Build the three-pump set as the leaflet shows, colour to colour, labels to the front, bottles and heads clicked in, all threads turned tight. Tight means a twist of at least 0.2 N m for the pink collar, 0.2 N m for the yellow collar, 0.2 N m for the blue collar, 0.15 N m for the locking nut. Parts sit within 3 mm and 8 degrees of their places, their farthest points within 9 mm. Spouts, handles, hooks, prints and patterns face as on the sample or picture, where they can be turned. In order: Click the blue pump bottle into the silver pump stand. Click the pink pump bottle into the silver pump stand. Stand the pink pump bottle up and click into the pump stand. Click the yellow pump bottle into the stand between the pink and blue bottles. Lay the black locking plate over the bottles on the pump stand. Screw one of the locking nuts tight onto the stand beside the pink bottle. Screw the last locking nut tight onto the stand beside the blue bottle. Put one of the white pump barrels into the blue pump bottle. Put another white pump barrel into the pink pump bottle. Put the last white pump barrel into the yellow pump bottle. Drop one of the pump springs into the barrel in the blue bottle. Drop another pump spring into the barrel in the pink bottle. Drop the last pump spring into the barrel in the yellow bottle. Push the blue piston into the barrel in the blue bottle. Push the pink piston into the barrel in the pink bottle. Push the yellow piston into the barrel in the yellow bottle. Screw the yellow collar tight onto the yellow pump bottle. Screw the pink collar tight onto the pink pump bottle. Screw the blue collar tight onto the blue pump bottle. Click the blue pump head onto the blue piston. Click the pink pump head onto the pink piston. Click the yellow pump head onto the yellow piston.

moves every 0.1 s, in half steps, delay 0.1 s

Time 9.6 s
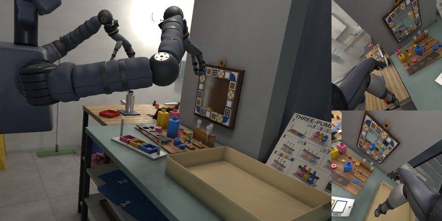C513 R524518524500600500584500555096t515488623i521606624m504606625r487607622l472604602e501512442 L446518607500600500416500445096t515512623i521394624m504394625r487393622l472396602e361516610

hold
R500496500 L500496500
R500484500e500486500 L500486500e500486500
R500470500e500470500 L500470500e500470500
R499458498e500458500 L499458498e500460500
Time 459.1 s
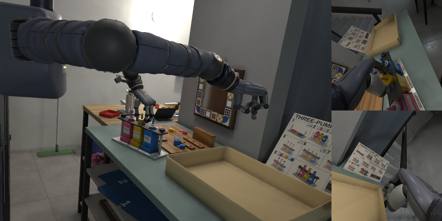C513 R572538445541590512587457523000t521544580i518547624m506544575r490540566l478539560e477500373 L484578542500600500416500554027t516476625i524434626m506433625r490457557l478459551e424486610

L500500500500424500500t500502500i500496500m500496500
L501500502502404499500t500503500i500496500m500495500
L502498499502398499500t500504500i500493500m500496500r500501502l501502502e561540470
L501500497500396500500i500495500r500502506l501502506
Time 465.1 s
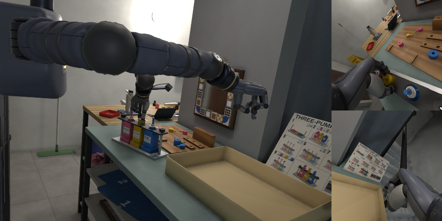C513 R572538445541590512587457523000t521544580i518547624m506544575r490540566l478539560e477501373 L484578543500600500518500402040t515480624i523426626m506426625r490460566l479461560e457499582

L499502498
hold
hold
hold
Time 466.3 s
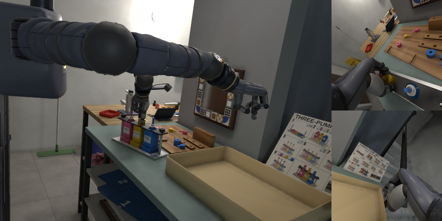C513 R573538445541590512587457523000t521544580i518547624m506544575r490540566l478539560e477501373 L484578543500600500513500401027t516475625i524434626m506433626r490460566l479461560e456499582

L500514500500506500500t502474491i498514496m500512495
L498518501498512501500t502474491i498514496m500513496r500500497l501499497
L498518501498542501500r500500497
L501518502499576503500t501474491l500500498e488478515
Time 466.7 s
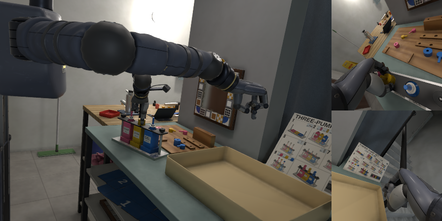C513 R572538444541590512587457523000t521544580i518547624m506544575r490540566l478539560e477501373 L484579542501600500503500400024t517473624i523434625m506434624r490460562l479460556e456499582

L501516502499594503500r500500497l500500498e478470527
L502516499498598501500e469476536
L504516498498598501500m500509496r500499497l500499498e457492552
L504516495498600501500e442510566
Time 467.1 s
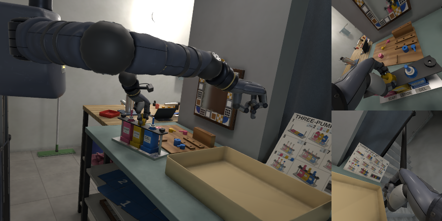C513 R572538445541590512587457523000t521544580i518547624m506544575r490540566l478539560e477501373 L483579543500600500441500419020t530471623i522433625m505439623r490460559l479460553e451493588

R506504499 L507516492498600501500t488477492m501506497l500499498e427528576
L508514489498602501500t486479494r499499499e417528575
L507514487498602501500t483483495i501514496m501502499l500499499e412528569
L502512490499596503500t479487498i502513497m501498501r499499499e421518552
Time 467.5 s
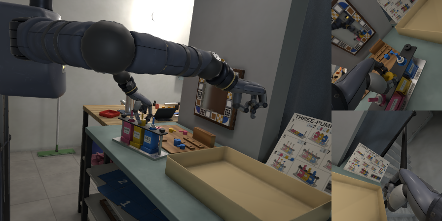C513 R572538445541590512587457524000t521544580i518547624m506544575r490540566l478539560e477501373 L484580544500600500405500468012t539466620i520433625m505444621r490459557l478459551e436495604

L498510492500562500500t475492500i502510498m501493503r500499499e452512530
L496510497500526500500t475497502i502508499m501491504e480508513
Lt474501503i502507499m501489505
L498510496t474504503i502506499m501488505
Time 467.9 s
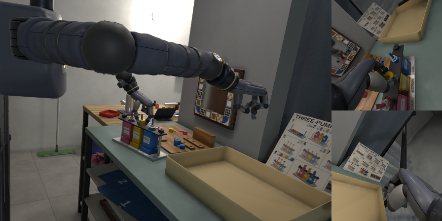C513 R572538444541590512587457523000t521544580i518547624m506544575r490540566l478539560e477501373 L484580543501600501401501511008t542463620i521433625m505448619r490457556l478458551e426497611

Lt481504503i501505499m501488505
L498506496t483504502i501503499m501486505r500501502l500501501
L498502496t482509503i502498499m501482505r500501503l500501503
L498498496t483512503i502495500m501481504r500502508l501502507
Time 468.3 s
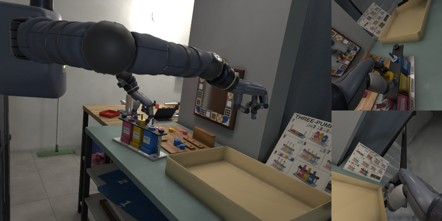C513 R572538444541590512587457523000t521544580i518547624m506544575r490540566l478539560e477501373 L484580543501600500401501512018t537470622i522432625m506441623r490458557l478459552e425498611

L498494501t487511502i501495500r500501505l501501504
L497492504t486506500i500496500
L499492503500494500500t491502500i500498500r500500502l500500502
L500496500500460500500t495500500
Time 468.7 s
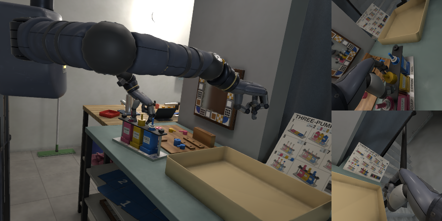C513 R572538444541590512587457523000t521544580i518547624m506544575r490540566l478539560e477501373 L484579542500600500401500513039t520481624i524426625m506426625r490459563l479460557e425497611

L501498497498424501500t500499500r500500502e554518469
R502502499 L501500497500404500500r500500502l500500501
L502500499502400499500e582526441
L500500500502400499500
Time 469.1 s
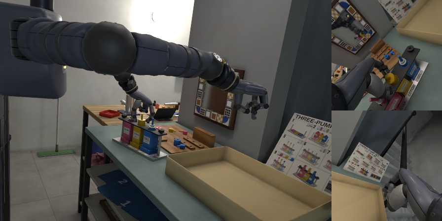C513 R573538445541590512587457523000t521544580i518547624m506544575r490540566l478539560e477501373 L484578543500600499410500457040t515481624i524426625m506426625r490460566l478460559e434500606

L500500500501400502500e567530438
L499500498501400502500
L501500497502408499500e548514445
L503500496502442499500
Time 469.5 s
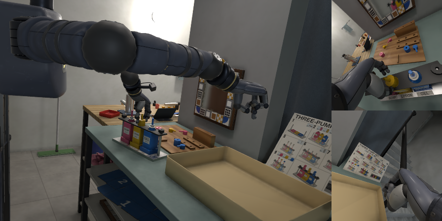C513 R572538445541590512587457523000t521544580i518547624m506544575r490540566l478539560e477501373 L483578543500600499461499408040t512481624i524426625m506426625r490460566l478460559e448507593

L504498500502476499500t505499500
L503500501500494500500
L501500502t505498500
Le502490499
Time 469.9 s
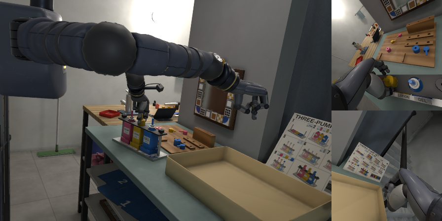C513 R572538444541590512587457523000t521544580i518547624m506544575r490540566l478539560e477501373 L484578542500600500478500402041t513482624i524426625m506426625r490460566l478460559e452508589

L505500493t505497500
L510500485e515486481
L507500487t504496500
L503498496t499499500
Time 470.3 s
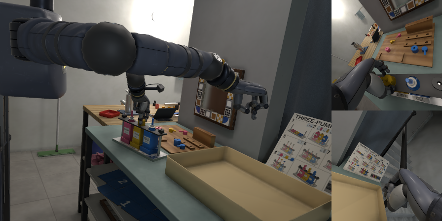C513 R572539444541590512587457523000t521544580i518547624m506544575r490540566l478539560e477502373 L485578541500600500478500402039t518480624i524426625m506426625r490460566l478460559e453506587

Lt497501500
hold
hold
hold
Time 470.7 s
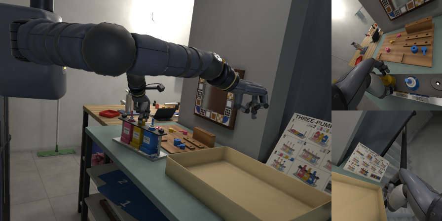C513 R572538445541590512587457523000t521544580i518547624m506544575r490540566l478539560e477502373 L485578541500600500478500402039t515480624i524426625m506426625r490460566l478460559e454505586

L497502499500502500500t500496500i500508500m500508500
L495502498500504500500i500510500m500509500
L496500500500506500500t500496500i500505500m500504500
L496500502500506500500t500497500i500503500
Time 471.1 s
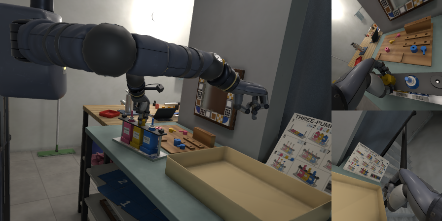C513 R573538444541590512587457523000t521544580i518547624m506544575r490540566l478539560e477502373 L484578540500600500476500403029t515477624i524433625m506432625r490460566l478460559e454505587

L498500501500506500500i500503499m500502499
L500500500500506500500t500487497i499508498m500507498r500500498l501500499
L500506500t501481495i498510497m499510497r500500497l501500497
L498512501500504500500t501481494i498510497r500500497
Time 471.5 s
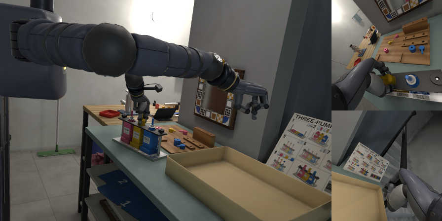C513 R573538444541590512587457523000t521544580i518547624m506544575r490540566l478539560e477502373 L484578540500600500472500404026t516475624i524434625m506434625r490460565l479460559e453505587

L497516499500506500500t501479494i499512497m500510497r500500497l501500498
L497518499499512503500t501476493i499513497m500511497r500500497l501500498
L498518501499536503500t501474492i498514496m500512496r500500497l500500498
L498518501499562503500r500500497l500500498e480482526
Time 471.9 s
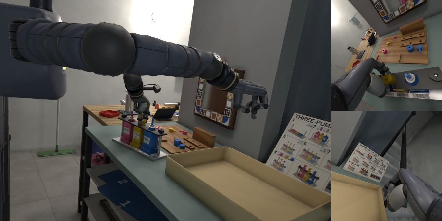C513 R572538444541590512587457523000t521544580i518547624m506544575r490540566l478539560e477502373 L484579540501600500464500407024t517474624i524435625m506435624r490460561l479460555e453505588

L498518501499574503500t500474491r500500497l500500498e472476533
L500518500498578501500m500511496l500499498e465478536
L501516497498580501500e455484544
L502516495499576503500t492475492r500499498l500499498e457484538
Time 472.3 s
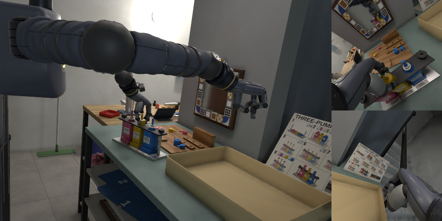C513 R572538445541590512587457523000t521544580i518547624m506544575r490540566l478539560e477501373 L484579541501600500422501437021t528472623i523434625m505439623r490460558l479460553e447499595

L503516492499550503500
R504502495 L503514489t487479494m501505498l500499499
Lt485481495i500514496r499498499
Lt484483496i500513497m501502499
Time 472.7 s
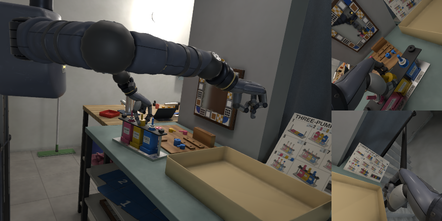C513 R572538445541590512587457523000t521544580i518547624m506544575r490540566l478539560e477501373 L484580542501600501408501460017t534470622i522434625m504442622r490459556l478459551e440496601

Lt490488498i500509498r500499500
L502512487t496496500i500503500m501500500r500501500
L502510487t500501500i500499500m500499500
R506502499 L503508489t499502500i500498500m500498500r500501500
L503504489t499504500i500497500m500496500
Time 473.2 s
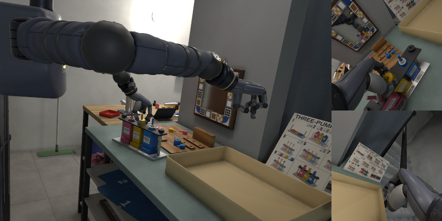C513 R572538445541590512587457523000t521544580i518547624m506544575r490540566l478539560e477501373 L484580542500600500408500460019t536471622i521432626m504442622r490459556l478458551e440496601

L503502489t499505500i500496500m500494501
L503498489t490511502i501492500m501483503r500501504l501502503
R501502497 L503490489t486508502i502494500m501479504l500501503
L505478493t486505502i502497500m502480504r500501507l500502505
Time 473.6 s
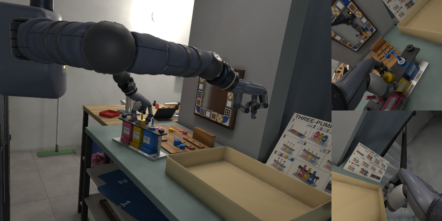C513 R572538445541590512587457523000t521544580i518547624m506544575r490540566l478539560e477501373 L484579541500600500408500462036t529479623i522425626m504431623r490460558l479460553e440496601

L505454504500498500500t490502501m502495501
L506436520500492500500t494501500m501503500r500500504l500500502e477458512
R497498504 L513448552500480500500l501500502e465464520
L524476580500472500500t498500500r500500502e457484529
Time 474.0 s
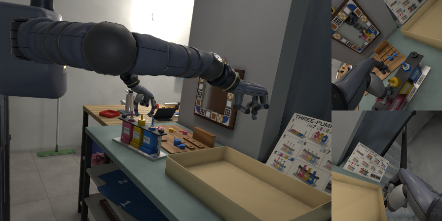C513 R573538444541590512587457523000t521544580i518547624m506544575r490540566l478539560e477501373 L485571542500600500409500459045t517482624i524424626m506421625r490460564l478461556e437490602

L531508594500468500500l500500502e462506527
R502500499 L534528595500468500500l500500502e473518521
L532540592500468500500e480524517
L529546591500468500500r500499500e489526510
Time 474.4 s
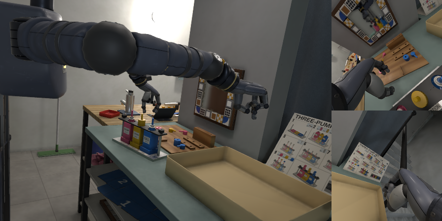C513 R573538445541590512587457523000t521544580i518547624m506544575r490540566l478539560e477501373 L492571563500600500422499438043t515482624i524424626m506424625r490460566l479461559e429490608

L527550590502468499500e493526508
L528550589502468499500e503526501
L528552589500468500500e504526500
L529552586500470500500
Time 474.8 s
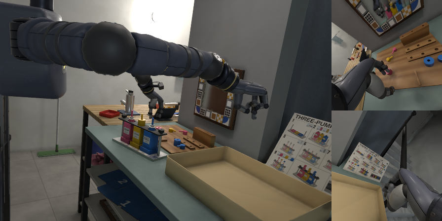C513 R572538445541590512587457523000t521544580i518547624m506544575r490540566l478539560e477501373 L498582583499600500439499421043t515482624i524424626m506424625r490460566l479461560e428496609

L526550579502474499500
L522546568502480499500
L515538546
L508530523502496499500
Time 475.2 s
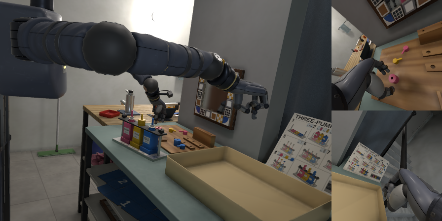C513 R573538445541590512587457523000t521544580i518547624m506544575r490540566l478539560e477501373 L503593599499600500454499411043t515482624i524424626m506424625r490460566l479461560e430502609

L502516508e498520501
Re499500498 L501506502e493516504
L500500500
hold
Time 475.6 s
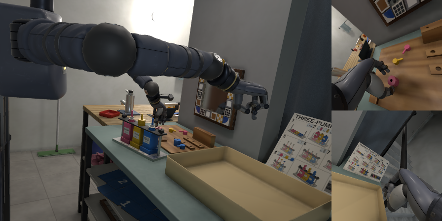C513 R573538445541590512587457523000t521544580i518547624m506544575r490540566l478539560e477502373 L504596601500600500455500411043t515482624i524424626m506424625r490460566l479461560e430507608

hold
hold
L500514500
L498530501
